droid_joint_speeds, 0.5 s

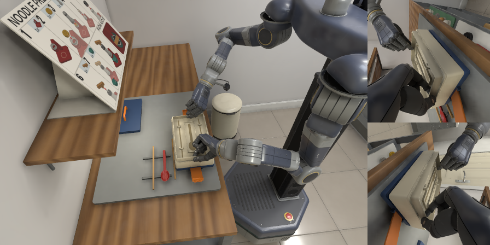R joints 60 65 -104 123 38 -42 -28, 448 -69 898, 69 -2 -72, 3 100 0, 0, tips 18 39 123, 18 55 124, 6 45 63, -10 43 56, -22 41 51. L joints 43 4 -32 121 46 -86 -102, 446 143 885, 71 0 -71, 0 100 0, 0, tips 16 -38 123, 17 -54 124, 7 -45 63, -10 -43 56, -22 -42 51. Torso joints 536. Base. Camera 502 597 1534, -3 -70 -72, -99 10 -5

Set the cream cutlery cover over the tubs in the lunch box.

[-0.64, 0.07, 0.59, -0.32, 0.21, -0.76, 0.78, 0.94, -0.003, -0.013, 0.002, -0.004, 0.013, 0.003, 0.000, -0.002, 0.013, 0.000, -0.005, 0.015, 0.000, -0.003, 0.010, -0.21, 0.54, -0.13, -0.03, -0.21, -0.15, 1.11, 0.96, -0.002, 0.015, 0.002, -0.002, -0.012, 0.002, 0.000, 0.002, 0.006, 0.000, 0.005, 0.008, -0.001, 0.001, 0.005, 0.000, 0.000, 0.000, 0.000]
